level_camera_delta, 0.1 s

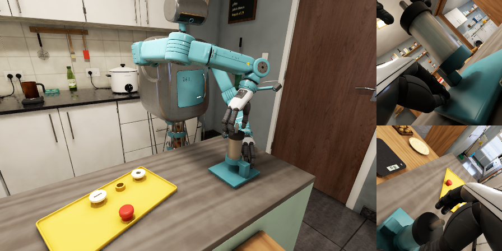R 175 251 621, 0 100 0, -77 0 -64, 70, tips 13 4 124, 24 89 125, 6 89 126. L 237 410 635, -2 78 -62, 2 62 78, 0, tips 13 -48 122, 22 -51 126, 4 -51 127. Base. Camera 437, 0 36 93, 100 -1 0

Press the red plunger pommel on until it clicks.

R497458498500500500501t501500500i500501500m500501500 L501506501501500500500t503501501i499507497m501505498 B500500500
